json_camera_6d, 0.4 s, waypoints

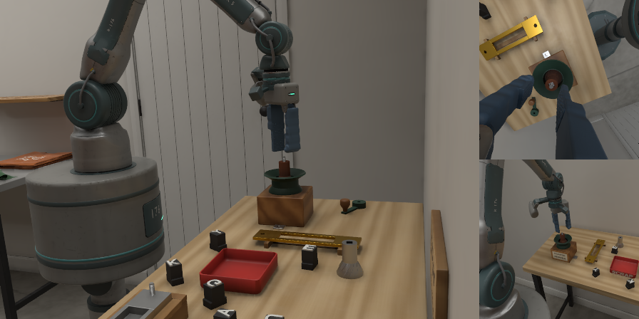R 95 -32 1132, 6 98 20, -46 -15 87, 44. Camera 1255, -6 -98 -20
{"arm": {"position": [0.095, -0.032, 1.132], "rotation": [-0.884, 0.147, -0.444, -0.463, -0.146, 0.874], "gripper": 0.044}}

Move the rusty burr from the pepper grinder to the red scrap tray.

{"arm": {"position": [0.099, 0.016, 1.139], "rotation": [-0.887, 0.141, -0.439, -0.457, -0.149, 0.877], "gripper": 0.044}}
